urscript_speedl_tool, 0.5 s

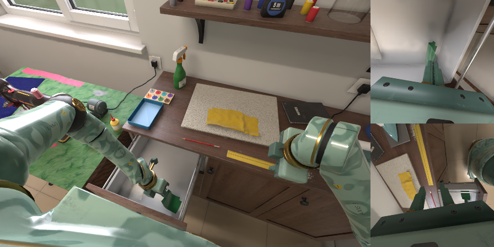R 248 426 203, 11 94 31, -30 33 -90, 35. L -90 758 205, 38 92 -13, 86 -40 -31, 2. Base. Head 20 52. Camera 1454, 0 79 62, 100 0 0

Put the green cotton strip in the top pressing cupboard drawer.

speedl(in_tool([0.000, 0.000, 0.000, 0.00, 0.00, 0.00]), a=5) # right
rq_move(174) # right
speedl(in_tool([0.000, -0.053, 0.014, -0.07, 0.00, 0.00]), a=5) # left
rq_move(253) # left
set_base([0.000, 0.000, 0.000])
set_head([0.00, 0.00])
